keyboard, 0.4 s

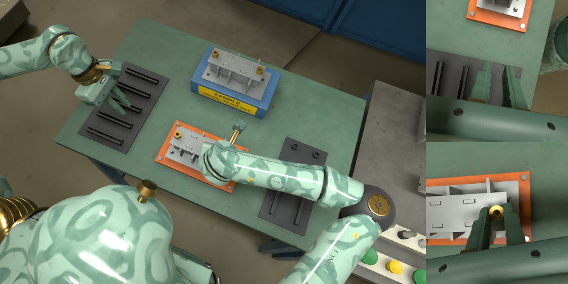R 72 749 273, 11 90 43, 97 -1 -24, 18. L -203 702 383, 41 90 -17, -39 1 -92, 17. Base. Camera 859, 5 92 38, 100 -5 0

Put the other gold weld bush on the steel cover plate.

R> f9 x18
